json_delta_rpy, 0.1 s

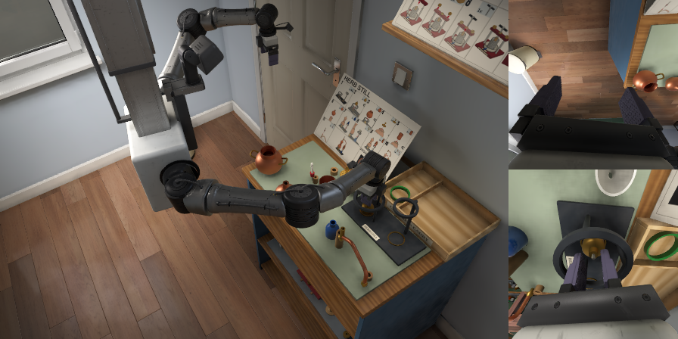R 656 -330 945, 0 0 -100, 88 48 0, 26. L 516 325 1190, 0 0 -100, 0 -100 0, 94. Base. Camera 78 -1116 2115, 15 67 -73, 95 -30 -8

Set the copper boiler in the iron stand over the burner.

{"right": {"position": {"x": -7.0, "y": 7.9, "z": 10.3}, "rotation": {"roll": -0.5, "pitch": -0.1, "yaw": -0.8}}}
